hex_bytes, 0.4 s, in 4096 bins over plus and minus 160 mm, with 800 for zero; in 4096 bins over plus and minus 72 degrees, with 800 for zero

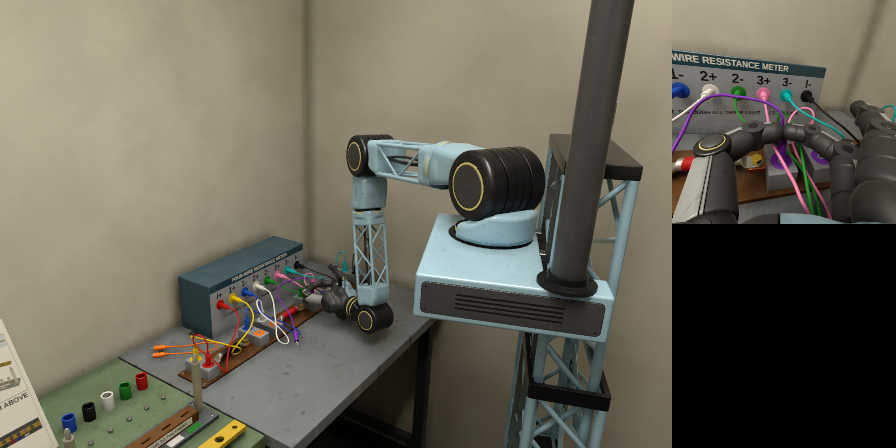R -70 743 1572, -69 -2 73, 73 -6 69, 0, tips 0 -12 158, 30 95 176, 0 7 161, -30 95 176. Base. Camera 832, 0 32 95, 100 -1 0

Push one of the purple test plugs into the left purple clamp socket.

7E78267A1800800800FFF8007DB8218008008008008328468008117FE800800800
